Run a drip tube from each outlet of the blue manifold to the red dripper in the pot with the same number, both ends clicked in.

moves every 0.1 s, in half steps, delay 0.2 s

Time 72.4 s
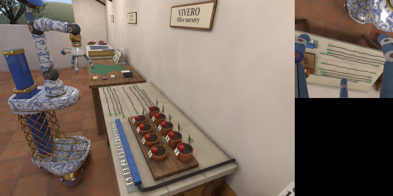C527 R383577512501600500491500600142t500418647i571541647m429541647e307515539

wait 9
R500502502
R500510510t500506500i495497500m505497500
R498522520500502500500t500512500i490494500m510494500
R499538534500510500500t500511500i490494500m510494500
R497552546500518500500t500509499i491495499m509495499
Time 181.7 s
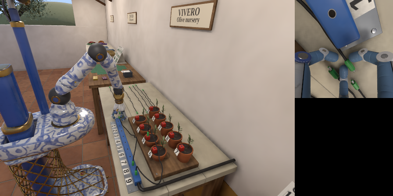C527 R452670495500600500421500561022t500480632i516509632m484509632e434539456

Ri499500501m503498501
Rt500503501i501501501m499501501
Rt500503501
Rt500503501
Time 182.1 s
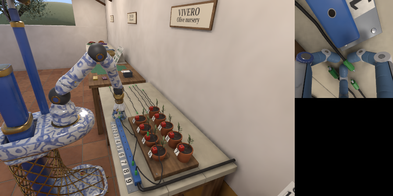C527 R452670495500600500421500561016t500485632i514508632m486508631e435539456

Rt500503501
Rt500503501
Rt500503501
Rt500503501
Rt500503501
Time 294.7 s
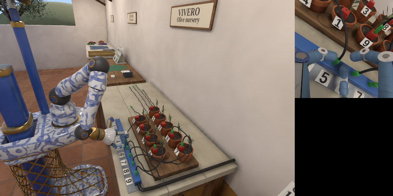C527 R471650419575550542549501413032t500475633i522513632m481511632e442549430

R489436502500492504500t500501500e458444527
R498422523499484508500e440428550
R502432552497468514500
R501452575496450522500
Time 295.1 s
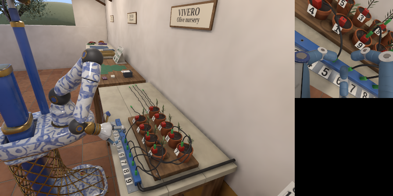C527 R468637420571553547554502416030t500477632i520512633m481511632e432537435

R503478587491432529500
R506496590484420530500
R510504587479416526500e519518563
R508506585477414521500e523524569
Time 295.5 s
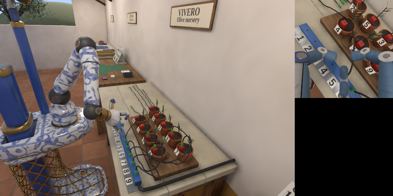C527 R468631439530568567586511450030t500477633i520512633m481511632e425530448

R506506586473416515500e513520571
R505506588470416510500e501516575
R505506588470418501500e491514576
R503504587471420493500e478510575
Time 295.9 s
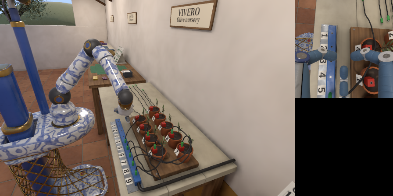C527 R468633457479582553598519510030t500477633i520512633m481511632e428535464

R501504586473420487500e469504571
R501506588477420483500e460500566
R499506587483420478500e453496557
R498506585488420474500e446490546
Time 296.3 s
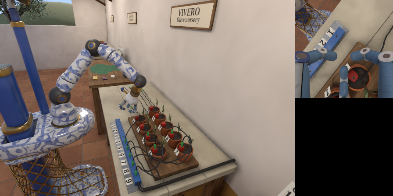C527 R469635476465592515576519562030t500477633i520512633m481511632e421536480

R498504583496422471500e445486532
R498504583502422471500
R498506583507422475500
R498506585512422479500
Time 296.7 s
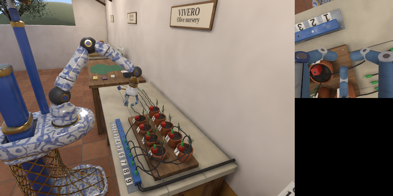C527 R469636494484599494529511595030t500477633i520512633m481511632e410533488

R498508583515420484500
R498508585512418492500
R501508588508418497500
R503510593504420500500e513526527
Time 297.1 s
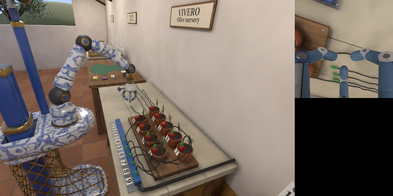C527 R469638513499600498468502595030t500477633i520512633m481511632e406532489

R502518601502426501500e519538541
R500530607502438501500e523548547
R500546585502462501500
R499556558502484501500
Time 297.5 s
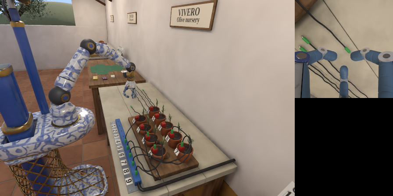C527 R470643538500600499420501560030t500477633i520512633m481511632e411541497

R501548530503496499500
R501536509
R502518501
hold
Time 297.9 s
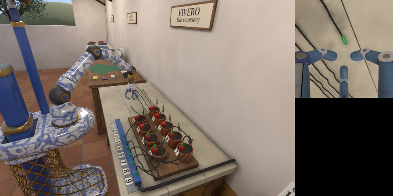C527 R470652545500600499418500557030t500477633i520512633m481511632e414548503

R500500500500500500500
hold
R499500497
R501510492
R503522486
R506536479
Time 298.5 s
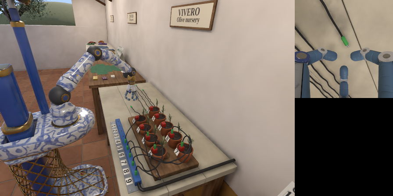C527 R470653544500600499418500557030t500477633i520512633m481511632e414549503

R507544475500502500500
R505542481
R503538486
R501534492
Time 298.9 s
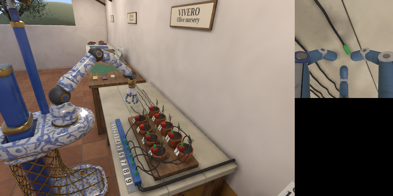C527 R471661540500600499418500558030t500477633i520512633m481511632e417552503

R500532496
R501526498e503516510
R500520500
R500510500
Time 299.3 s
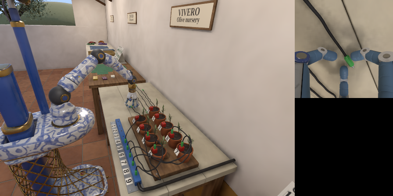C527 R471669538500600499418500558030t500477633i520512633m481511632e419555505

Rt500502501i498499501m502499501
Rt500504501i496498501m503498501
hold
Rt500504501i496498501m503498501
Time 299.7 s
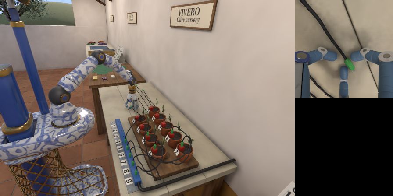C527 R472670538500600500418500558028t500478632i519511632m482511632e419555505

Rt500503501i496498501m503498501
Rt500503501i496498501m503498501
Rt500503501i499499501m501499501
Rt500504500i501501500m499501500
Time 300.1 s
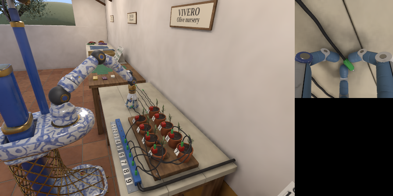C527 R472670538500600500418500558019t500483632i514509632m485509632e419555505

Rt500504500
Rt500504500
Rt500503501i501500501m499500501
Rt500503501
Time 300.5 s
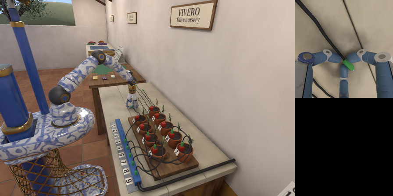C527 R472670538500600500418501558016t500487632i514509632m485509631e419556505

Rt500503501m498500501
Rt500503501
Rt500503501
Rt500504501
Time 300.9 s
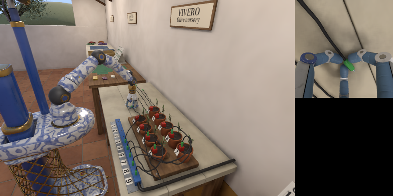C527 R472670538500600500418501558015t500490632i514509632m485509631e419556505

hold
Rt500504501
Rt500504501
Rt500504501
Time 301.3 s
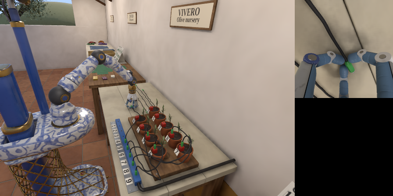C527 R472670538500600500418501558012t500494632i514509632m484509631e419556505

Rt500504501
Rt500501499i498498499m502499499
Rt500505496i492494495m509495496
Rt500509492i486490490m514492491
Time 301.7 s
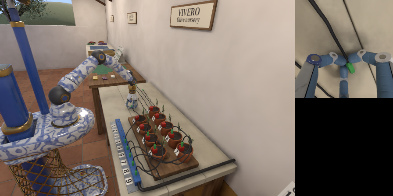C527 R472670538500600500418500558009t500498632i514510632m484509631e419556505

Rt500510493i486490490m513492491
Rm510495493
hold
hold
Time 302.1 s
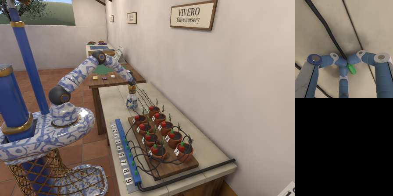C527 R472670538500600499418500558002t500499630i512509630m490505629e419556505

R499488502
R496466500i487490491
R486438497m510495493
R473418492t500509493
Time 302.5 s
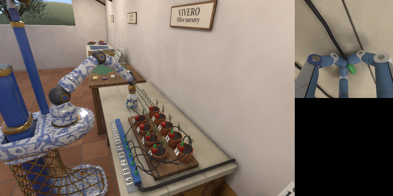C527 R471667538500600500418500558002t500499630i512509630m490505629e418553504

R449410487
R428408481t500510493i486490490
R419408478499498502500e426426453
R416410472
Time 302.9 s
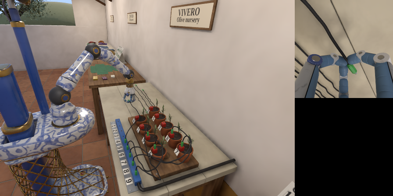C527 R463651536501600500418501558002t500499630i511509631m490505629e407538496

R424408463496496500500i486489490m511494492
R438406451493494497500
R453404437489494496500
R470406427484494496500t500511492i486489489
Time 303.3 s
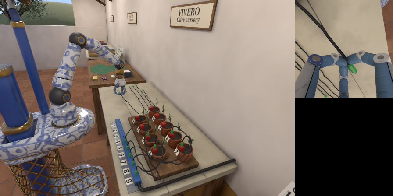C527 R446630529502600499417502556002t500499631i511509631m490505630e392524481

R491412417481494493500
R506416410478494491500
R516420408478494491500
R523422406478494490500
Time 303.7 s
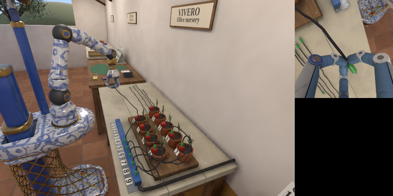C527 R441610512507599489415512551001t500500631i511509631m490505630e385517462

R528426404479494488500i485489489
R535430402479494488500
R546438402477494487500
R554446403477494487500
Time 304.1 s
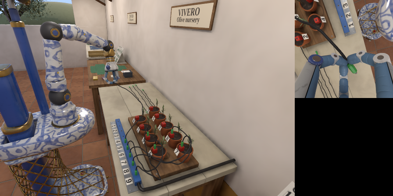C527 R446594490516596475414526544001t500500631i511509631m490505630e381515448

R564456405479494488500
R574468406479494488500
R583480412480494486500
R590486415480494486500
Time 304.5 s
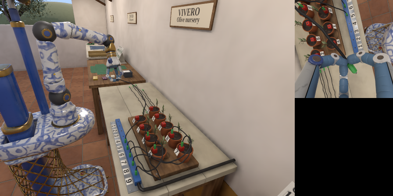C527 R459583469526589463415539535001t500500631i511509631m490505630e380515443

R594492416480494486500
R595496419480492484500
R598502424481492482500
R601510431481492482500
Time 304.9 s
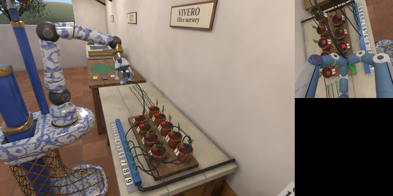C527 R479580449536580452418551525001t500500631i511509631m490505630e384515449

R604528456480492484500e559518576
R600546485480492484500e570528591
R588564521481492482500e571540595
R576578548483494483500e567554598
